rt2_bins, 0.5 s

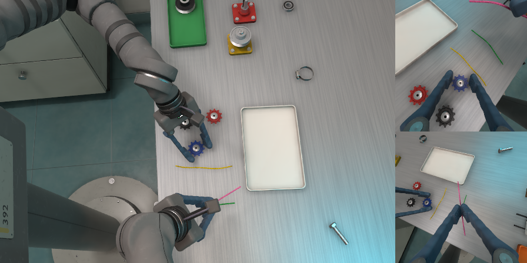R 451 -69 106, 46 25 -85, 39 -92 -6, 0. L 450 94 20, 25 -47 -85, -88 -48 0, 43. Camera 446 -183 959, 1 33 -94, 98 -17 -5

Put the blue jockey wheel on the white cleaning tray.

0 134 132 131 133 121 150 255 131 130 153 109 147 147 177
